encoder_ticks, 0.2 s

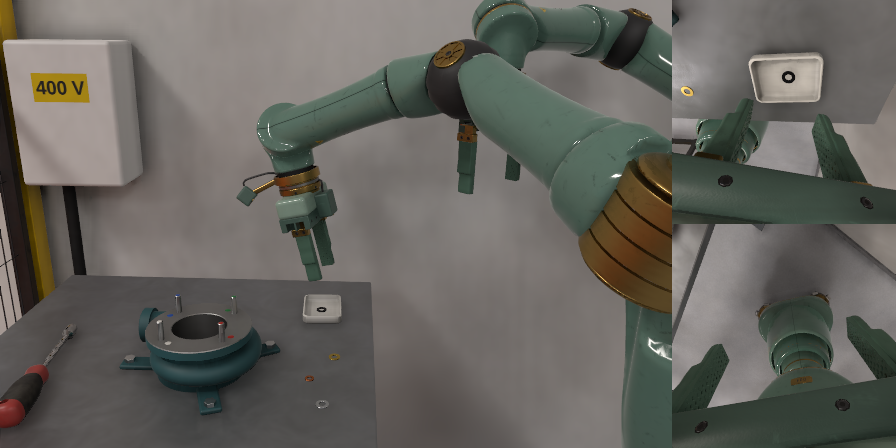R joints 128 15 -91 102 -99 110 -129, 412 -10 226, 0 0 -100, 0 -100 0, 110. L joints 125 -24 143 61 21 99 163, 590 164 82, -22 -13 -97, 52 -85 0, 56. Torso joints 253. Camera -55 730 428, 70 -65 -31, -68 -74 1
3507,2222,1007,3207,923,3298,577,110,3467,1772,3677,2740,2282,3170,3900,56,253

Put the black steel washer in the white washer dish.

3507,2221,1007,3206,923,3298,577,110,3486,1773,3669,2731,2260,3212,3886,64,253
